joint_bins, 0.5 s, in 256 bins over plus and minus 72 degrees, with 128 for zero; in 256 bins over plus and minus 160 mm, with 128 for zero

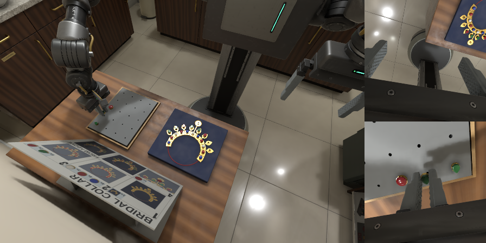R joints 101 48 -124 82 -66 11 -138, 551 -456 56, 0 0 -100, 99 -13 0, 12. L joints 142 18 -122 97 -72 47 162, 500 180 382, 0 0 -100, 0 -100 0, 110. Torso joints 687. Base. Camera 826 -6 679, -49 -17 -85, -37 93 3

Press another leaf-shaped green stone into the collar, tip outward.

128 117 142 150 118 121 211 1 128 128 128 128 128 128 128 255 129 128 128 128
